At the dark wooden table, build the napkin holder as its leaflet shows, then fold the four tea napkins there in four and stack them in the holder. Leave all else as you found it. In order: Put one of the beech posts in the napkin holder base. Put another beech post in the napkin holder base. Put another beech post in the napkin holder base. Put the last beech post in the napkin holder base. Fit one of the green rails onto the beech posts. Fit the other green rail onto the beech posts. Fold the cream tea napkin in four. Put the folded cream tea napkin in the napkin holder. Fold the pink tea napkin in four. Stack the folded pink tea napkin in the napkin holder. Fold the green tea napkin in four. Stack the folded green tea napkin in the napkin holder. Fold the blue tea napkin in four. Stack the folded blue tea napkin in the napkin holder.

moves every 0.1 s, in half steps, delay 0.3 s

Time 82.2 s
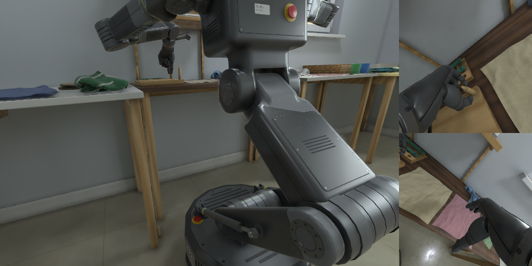C519 R566466529500600500458500591096t515488623i521606624m504606625r487607622l472604602e651442504 L462501530499600503541504409018t515476624i516431626m506456567r490460561l478461556e425467444

Lm500500502r500500502l501501502
Lm500500502r500501501
Lm500500502l500500501
Lm500499502
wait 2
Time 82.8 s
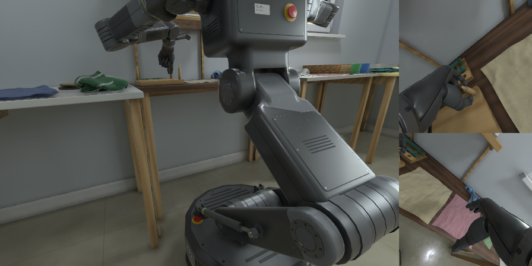C519 R566466529500600500458500591096t515488623i521606624m504606625r487607622l472604602e651442504 L462501530499600504541504409018t515476624i515430626m506457573r490460566l479461559e425467444

L499496497
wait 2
L499486497
L499474497
L501456498498500499500
L502446496496502500500
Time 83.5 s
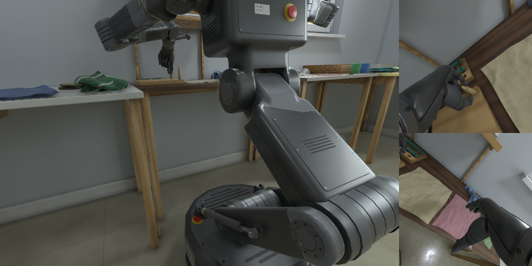C519 R566466529500600500458500591096t515488623i521606624m504606625r487607622l472604602e651442504 L462501530499600503541504409018t515476624i515430626m507456574r490460566l478461559e425467444

L502438496e501462514
L501438498496500498500
L499448497
L499462497498500499500
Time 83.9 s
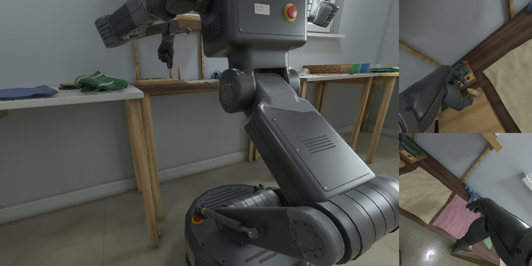C519 R566466529500600500458500591096t515488623i521606624m504606625r487607622l472604602e651442504 L463493530499600502541502409018t515476624i515430626m507456574r490460566l478461559e425464445

L499480497
hold
L499496497
hold
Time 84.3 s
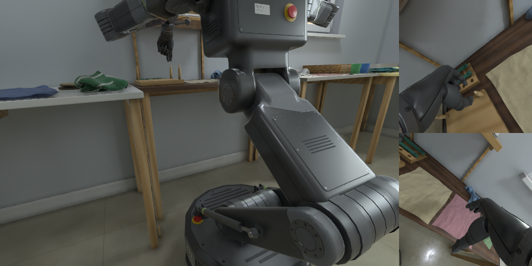C519 R566466529500600500458500591096t515488623i521606624m504606625r487607622l472604602e651442504 L463484530500600500541501409018t515476624i515430626m507456574r490460566l478461559e425459447

hold
B496500500
B485501500
L500498496500500500500 B469501499
B454502498
B444502498
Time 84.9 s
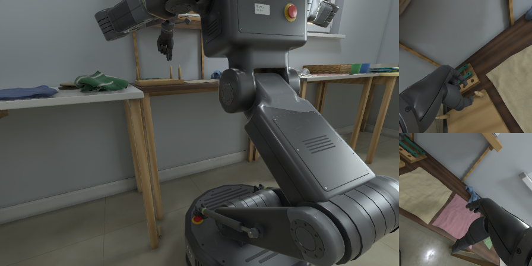C519 R566467529500600500458500591096t515488623i521606624m504606625r487607622l472604602e652442504 L463484530500600500541500409018t515476624i515430626m507456574r490460566l478461559e425458447

B441502498
B443502498
B452502498
B466501499
